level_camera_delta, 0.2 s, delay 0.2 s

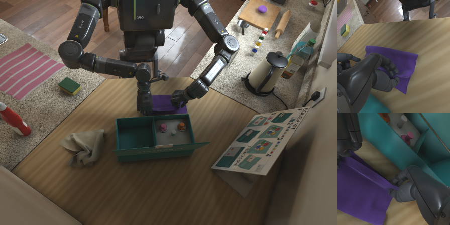R 6 963 607, -6 97 22, 21 22 -95, 0, tips 17 41 124, 24 54 126, 6 53 124, -10 41 61, -22 40 55. L 182 963 645, 18 98 -11, 83 -21 -52, 7, tips 16 -38 123, 23 -60 125, 6 -60 125, -9 -40 62, -22 -40 55. Base. Camera 988, 10 85 52, 99 -12 0

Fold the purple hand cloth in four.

R500497498500500500513t499493500i500505499m500507501r500499505l501499503 L508496495500500500517t499510501i501495500m500494500r500500504l501501503 B500500500
